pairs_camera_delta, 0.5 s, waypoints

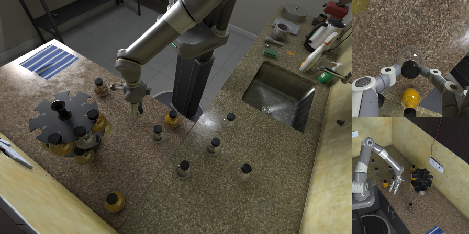R -179 -40 886, -5 55 83, 11 -83 55, 36, tips 0 -31 176, 30 124 157, 0 29 179, -30 125 157. Camera 840, 10 -54 -83

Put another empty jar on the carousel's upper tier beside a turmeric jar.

position x=-6 y=-21 z=-35 rotation rx=+1.2 ry=-4.5 rz=-7.3 grip=-18 thumb thumb_x=+0 thumb_y=+15 thumb_z=-5 index index_x=+0 index_y=-13 index_z=+10 middle middle_x=+0 middle_y=-25 middle_z=-10 ring ring_x=+0 ring_y=-13 ring_z=+11
